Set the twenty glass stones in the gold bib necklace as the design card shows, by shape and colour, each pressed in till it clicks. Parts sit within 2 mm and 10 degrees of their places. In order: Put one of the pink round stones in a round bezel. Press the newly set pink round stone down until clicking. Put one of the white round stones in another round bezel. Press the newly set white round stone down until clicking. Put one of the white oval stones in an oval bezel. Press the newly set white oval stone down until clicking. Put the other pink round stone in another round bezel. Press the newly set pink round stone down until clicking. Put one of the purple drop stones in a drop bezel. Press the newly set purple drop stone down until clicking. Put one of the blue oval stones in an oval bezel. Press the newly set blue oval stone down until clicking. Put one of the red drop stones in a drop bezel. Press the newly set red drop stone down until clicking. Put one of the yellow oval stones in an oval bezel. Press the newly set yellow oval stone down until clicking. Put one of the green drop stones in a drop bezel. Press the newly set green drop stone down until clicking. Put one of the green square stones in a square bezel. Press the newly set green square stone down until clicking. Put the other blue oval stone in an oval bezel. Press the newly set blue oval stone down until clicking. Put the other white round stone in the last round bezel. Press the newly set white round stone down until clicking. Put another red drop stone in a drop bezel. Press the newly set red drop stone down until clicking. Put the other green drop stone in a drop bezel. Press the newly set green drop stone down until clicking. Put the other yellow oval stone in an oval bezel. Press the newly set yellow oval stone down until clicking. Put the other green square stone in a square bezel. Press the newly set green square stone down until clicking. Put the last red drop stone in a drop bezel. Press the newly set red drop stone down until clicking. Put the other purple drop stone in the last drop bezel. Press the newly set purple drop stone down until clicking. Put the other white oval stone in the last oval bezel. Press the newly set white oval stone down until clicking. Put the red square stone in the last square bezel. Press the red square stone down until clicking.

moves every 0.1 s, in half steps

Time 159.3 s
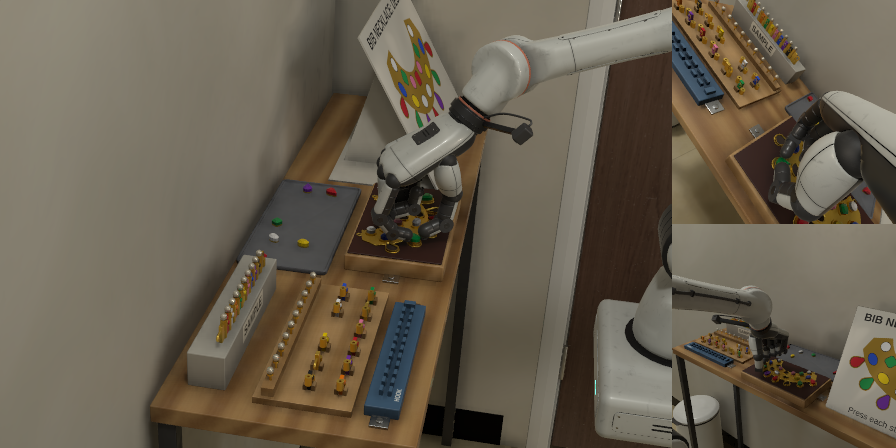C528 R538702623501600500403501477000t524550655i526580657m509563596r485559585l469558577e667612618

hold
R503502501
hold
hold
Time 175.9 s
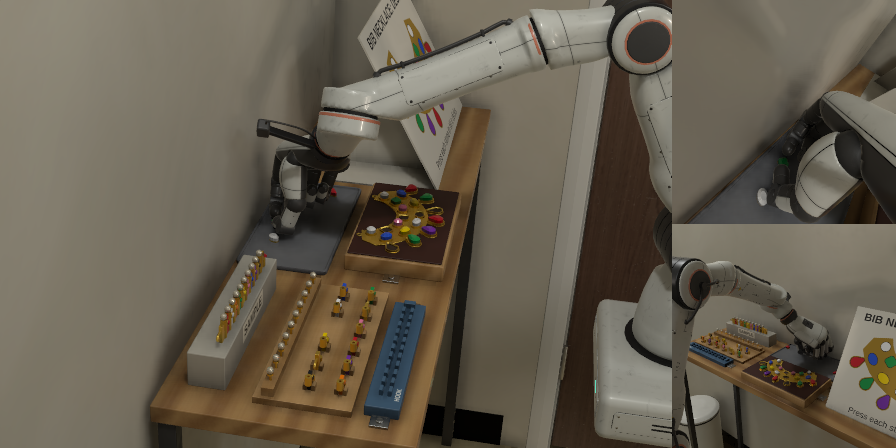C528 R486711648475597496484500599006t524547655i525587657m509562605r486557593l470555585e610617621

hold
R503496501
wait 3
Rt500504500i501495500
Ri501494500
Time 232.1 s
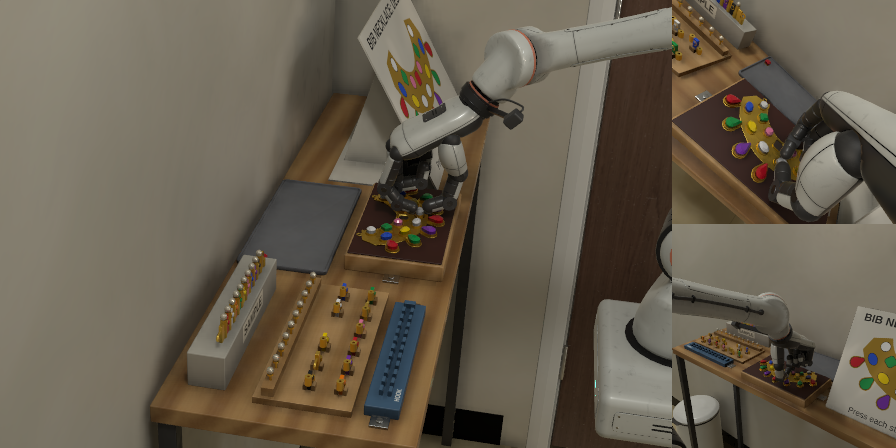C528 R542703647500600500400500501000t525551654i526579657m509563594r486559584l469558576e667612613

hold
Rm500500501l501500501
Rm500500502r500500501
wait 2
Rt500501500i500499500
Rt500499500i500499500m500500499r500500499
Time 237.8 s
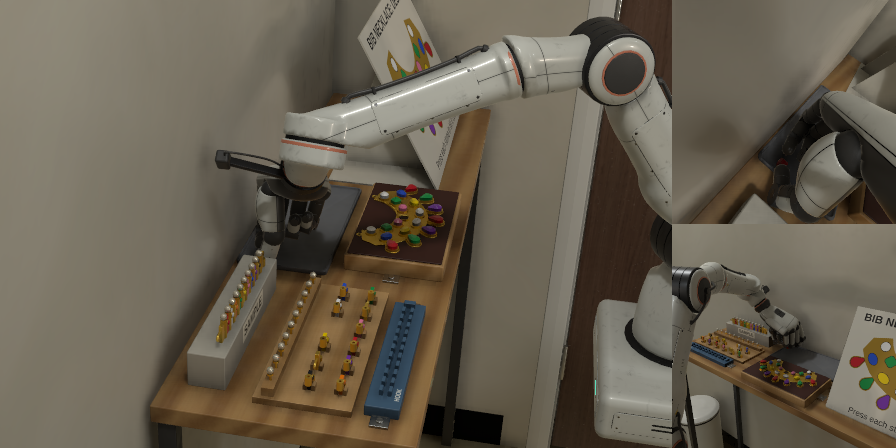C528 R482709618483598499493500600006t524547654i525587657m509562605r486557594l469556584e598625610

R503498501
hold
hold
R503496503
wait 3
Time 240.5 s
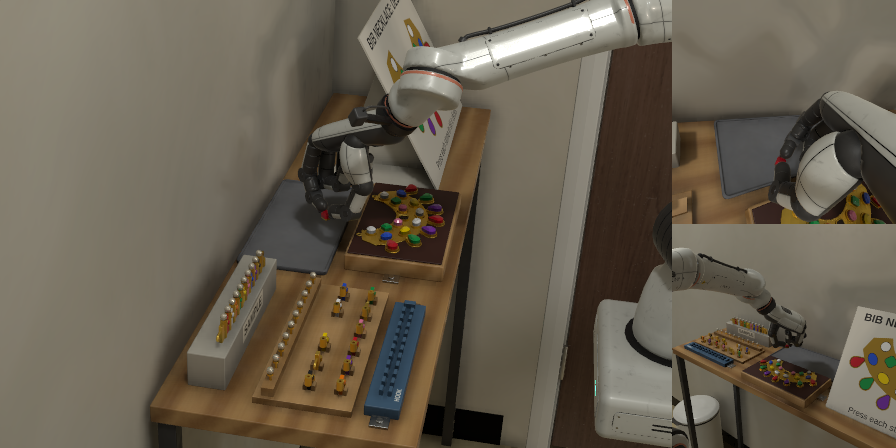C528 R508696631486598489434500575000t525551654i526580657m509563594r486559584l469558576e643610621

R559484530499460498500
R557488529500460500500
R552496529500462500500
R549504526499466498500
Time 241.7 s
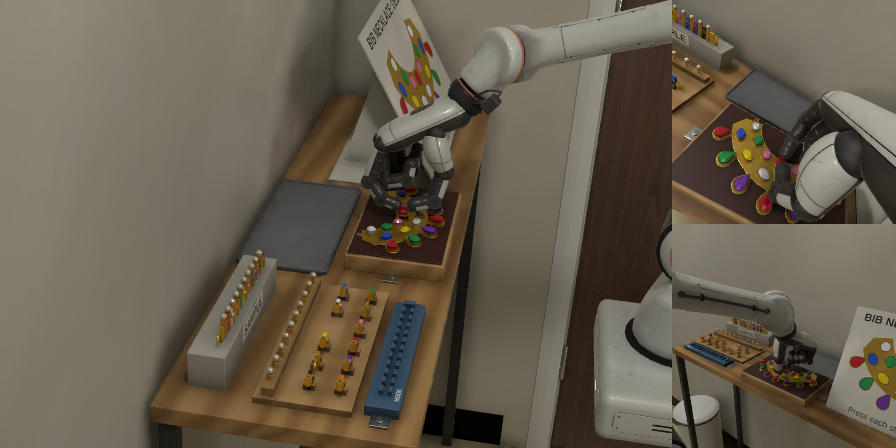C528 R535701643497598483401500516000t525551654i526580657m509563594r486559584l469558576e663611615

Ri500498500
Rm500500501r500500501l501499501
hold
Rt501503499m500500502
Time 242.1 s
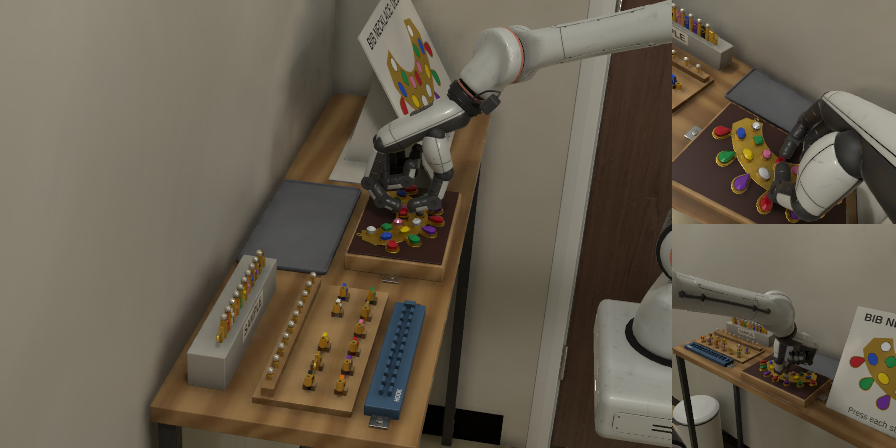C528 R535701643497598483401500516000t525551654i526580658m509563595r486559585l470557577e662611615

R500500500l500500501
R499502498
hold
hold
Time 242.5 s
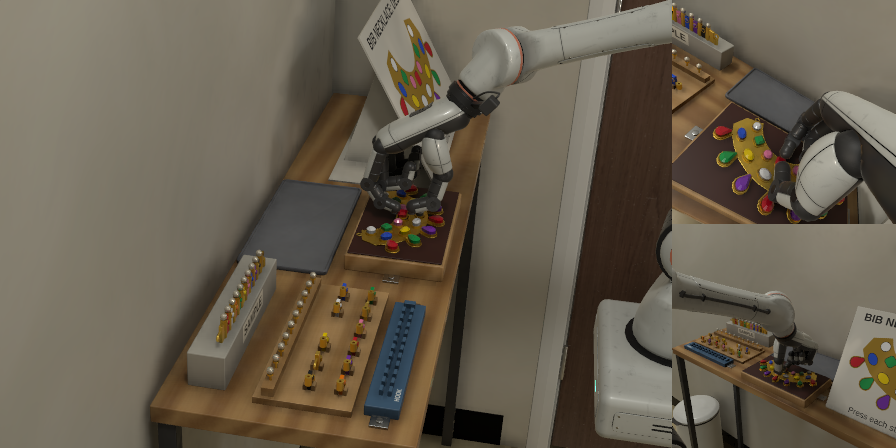C528 R535701643497598483401500516000t525551654i526580658m509563596r486559585l469557577e662611615

R501498502
R502500506
R501502508
R500504506
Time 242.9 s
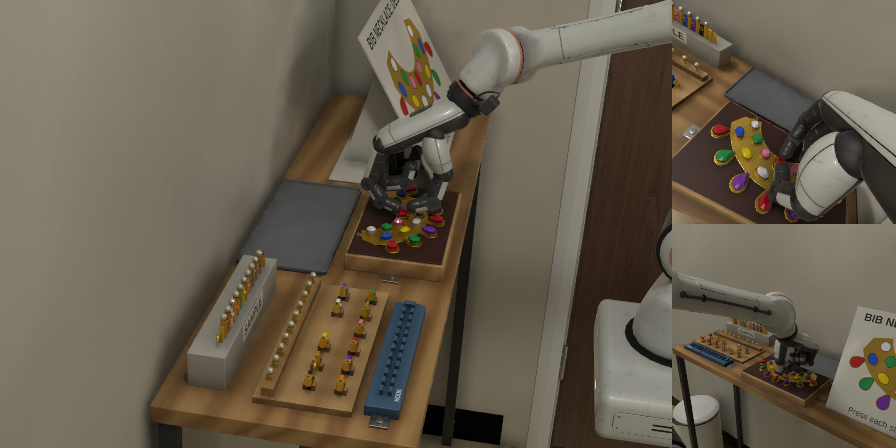C528 R535701644497598483401500517000t525551654i526580658m509563596r486559585l469557577e662611615

R501504502
hold
Rt499502499i500496498r500500501
R500500500
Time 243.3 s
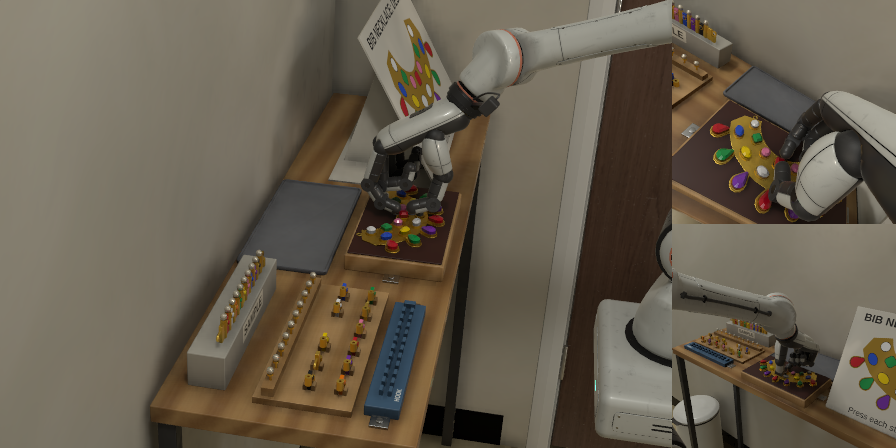C528 R535702644497598483401500517000t525551654i526580658m509563596r486559586l469557578e661611615

Rt500502499
hold
hold
Rt500501499i500498499
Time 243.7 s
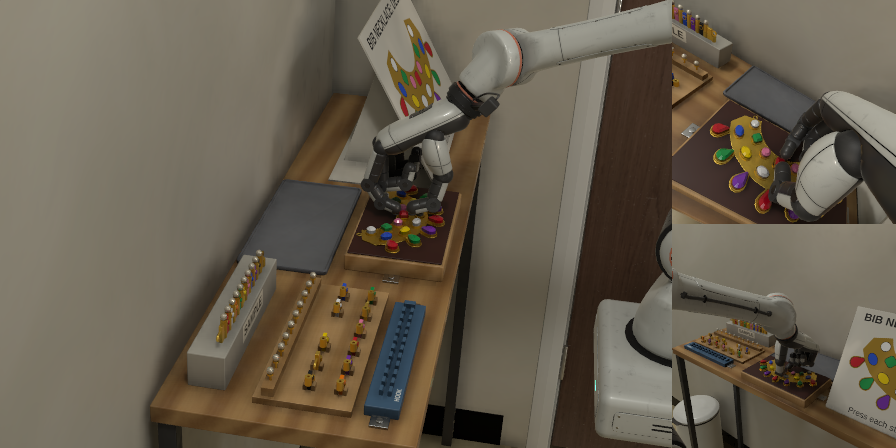C528 R535702644497598483401500516000t524551654i526580657m509563596r486559586l469557578e661611615

Rt499500500i500500501
Rt500499500i500501500
Rt500498500i500502500
Rt500495500i499506499m500500502r500499502l500499502
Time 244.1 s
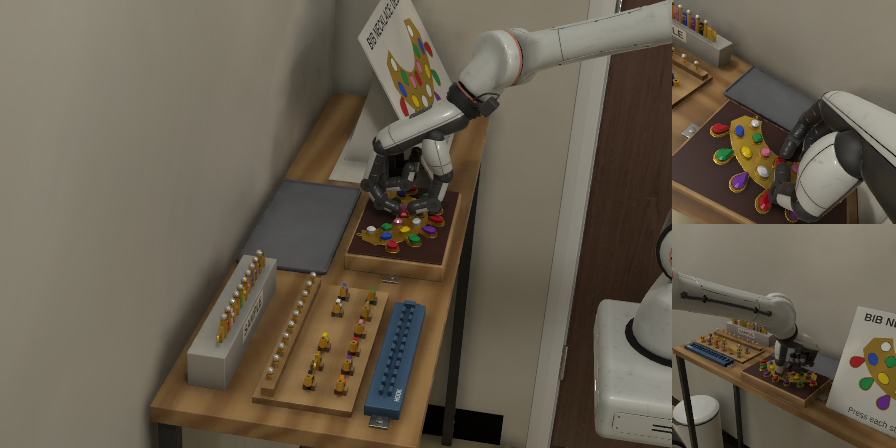C528 R535702644497598483401500516001t524550654i526581658m509563596r486559586l469557578e661611615

Ri499506499m500500503r500498504
Rt500498500m500500503r500498504l500500502
Rm500500503r500500503l501500502
Rm500500503r500500503l501500502
Rm500500503r500500503l500500502
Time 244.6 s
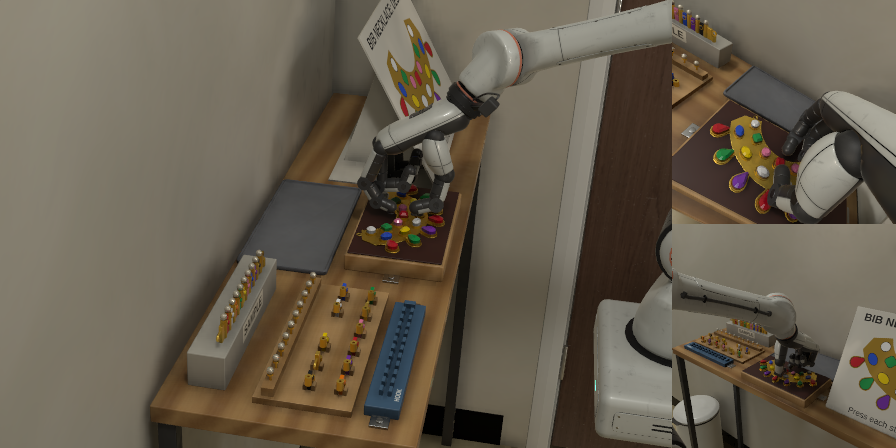C528 R535702644497598483401500516006t524547654i525587657m509563601r486557591l469557581e661611615

R500496500m500500503l500500502
R500490500m500500503l500500502
R498488501505502502500r500500501
R491488499516502507500m499500502l501499501
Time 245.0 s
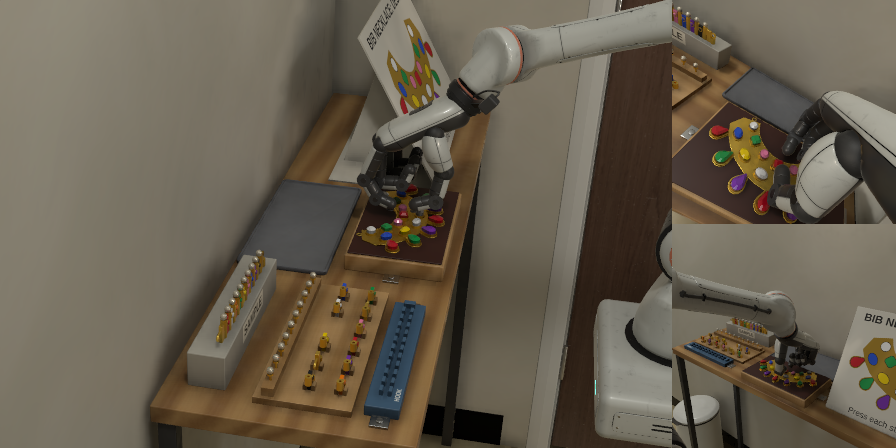C528 R535700644496599484401499517006t524547654i525587657m509562604r486557593l469557583e662611615

R486492497524502512500l501499501
R483496496525500514500
R488502496519500510500
R495510498509500505500
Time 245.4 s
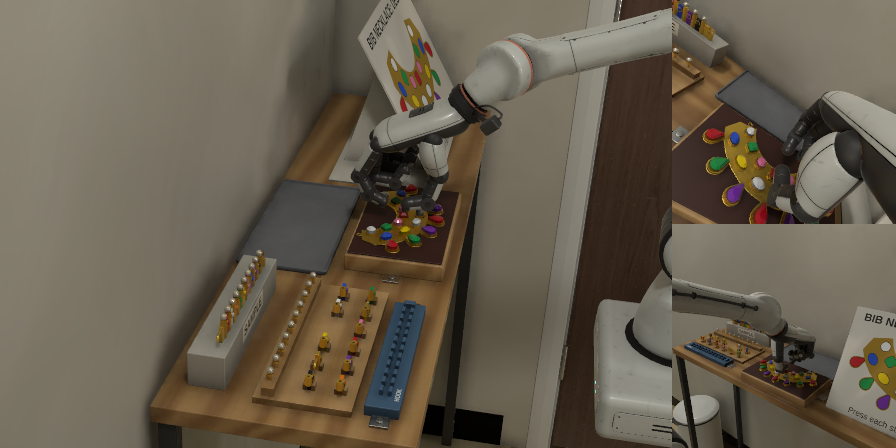C528 R531700645489599501402489517006t524547654i525587657m509562605r486557594l470556584e667612615

R500514500
R501516502501500502500
R500520500
R502522499t500498503
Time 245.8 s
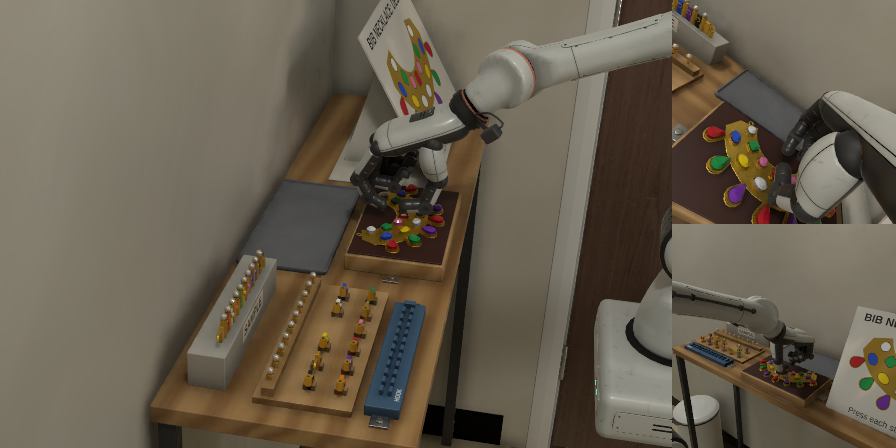C528 R531701645487599502402487517004t524549652i525587657m509562605r486557594l470556584e667612616

hold
R500520500t500496505
Rt500495506
Rt501494507i501500500
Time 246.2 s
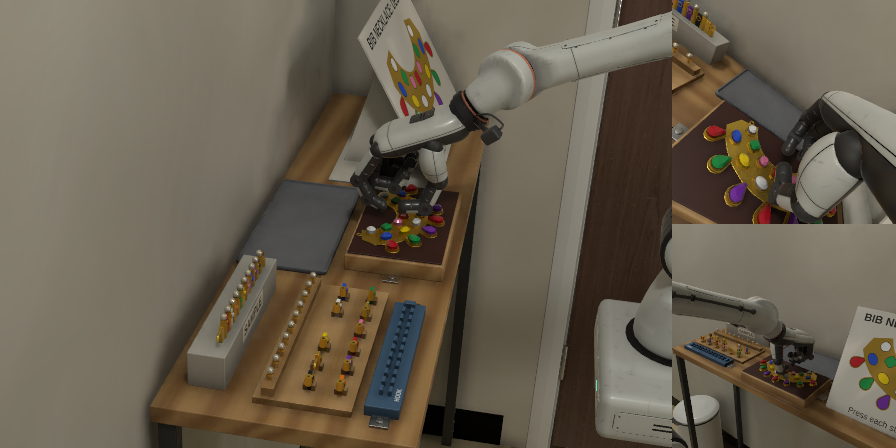C528 R531702644488599502402487517003t524550651i525587657m509562605r486557594l470556584e667612616

Rt501493507
R500512500t501486506i500506499
R500500500t500479505i498511499
R500488500499500492500t498471508i496515504
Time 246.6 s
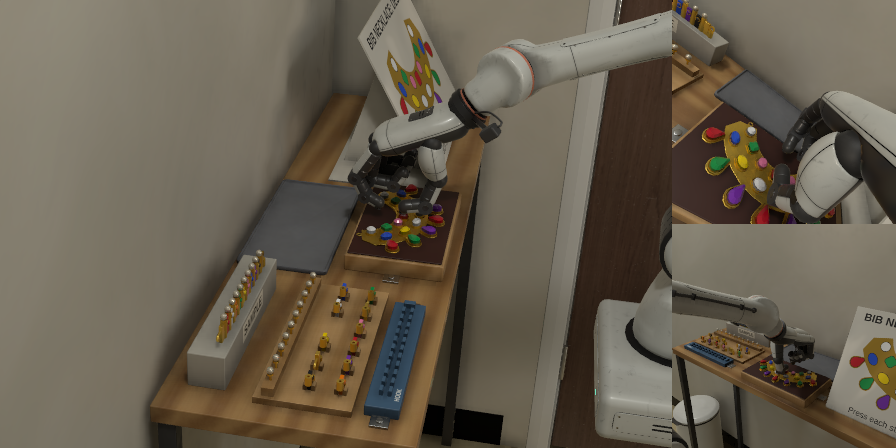C528 R531701645488599502402488517013t525543655i525592656m508562605r486557594l470556584e667612616

R500480500496500480500t499464515i496517515
R496460501496500480500t495482514i498510514
R498436501t497498508i499505508
R501420502t496508503i500501502
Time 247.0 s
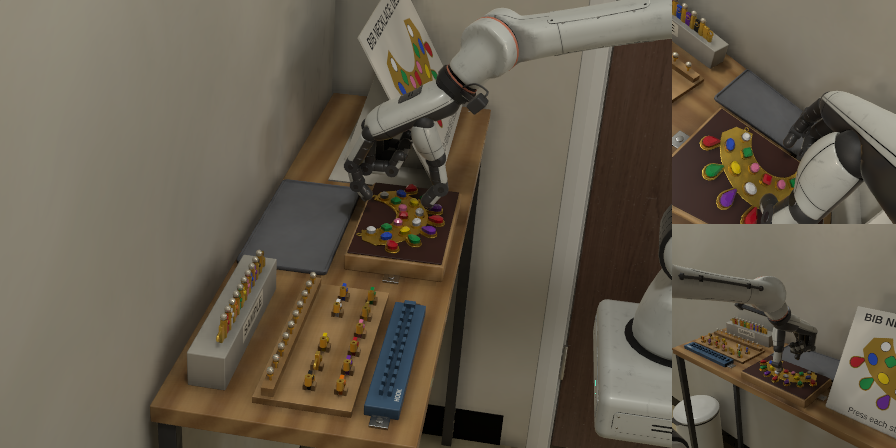C528 R531692644499600500401499517051t520513671i522608671m508562605r486557594l470556584e663611617

R501414502t500508500
R507414484499500498500t501506499
R518418454
R521432446
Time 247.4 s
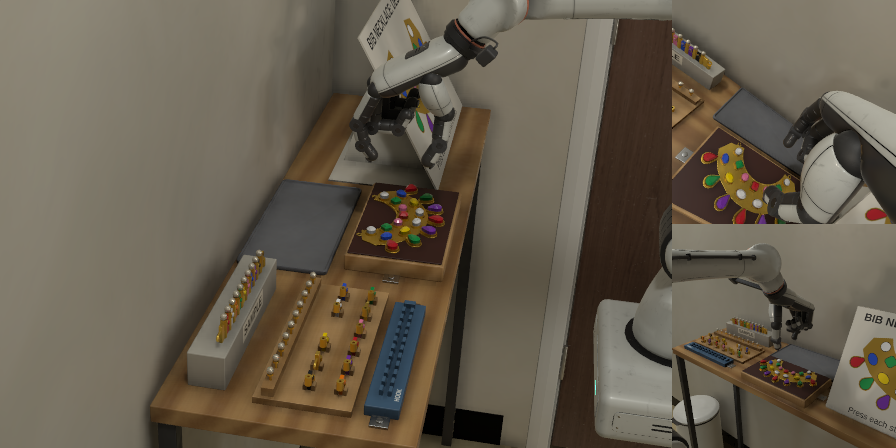C528 R533674640500600500401500517041t521523671i521610671m508562605r486557594l470556584e668612617

R517452461
R507474480
R502490495
hold
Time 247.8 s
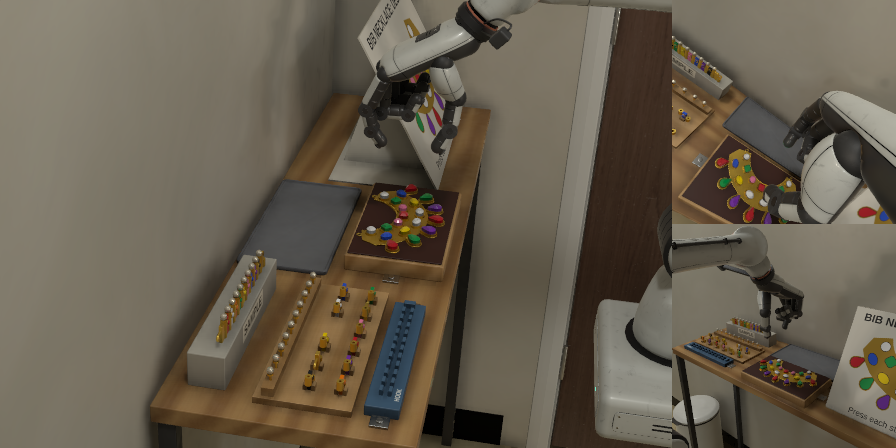C528 R535667634500600500401500517041t521524670i521610671m508562605r486557594l470556584e670613618

hold
hold
hold
hold
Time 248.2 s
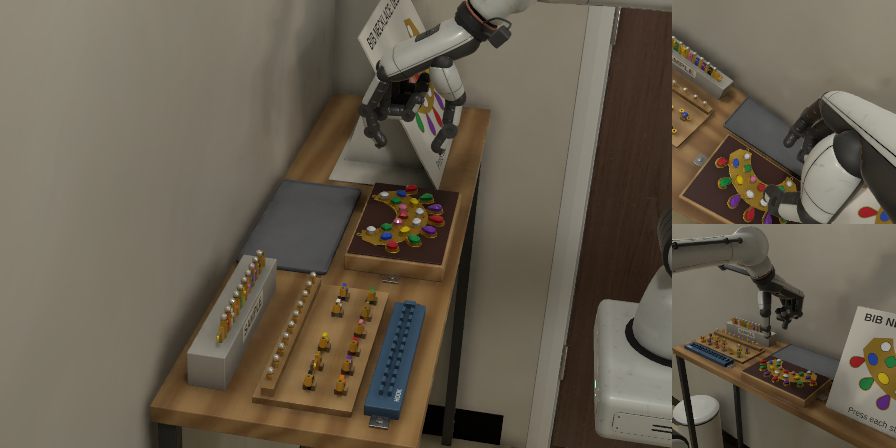C528 R535667634500600500401500517041t521524670i521610671m508562605r486557594l470556584e670613618

hold
hold
hold
hold
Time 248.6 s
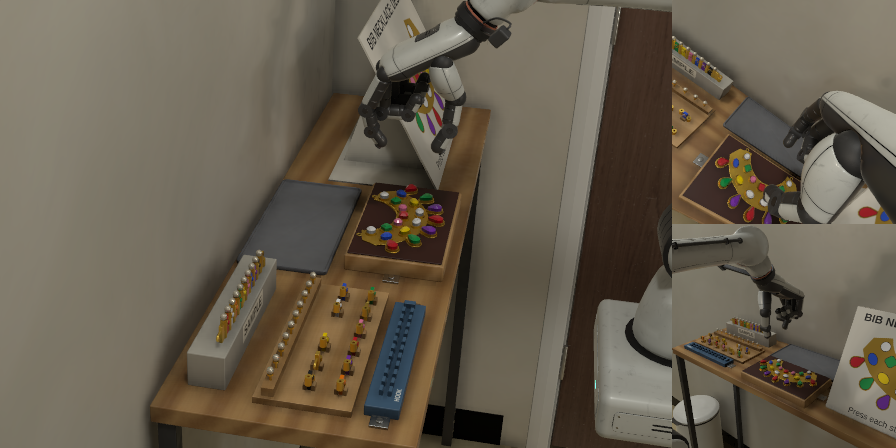C528 R535667634500600500401500517041t521524670i521610671m508562605r486557594l470556584e670613618

done
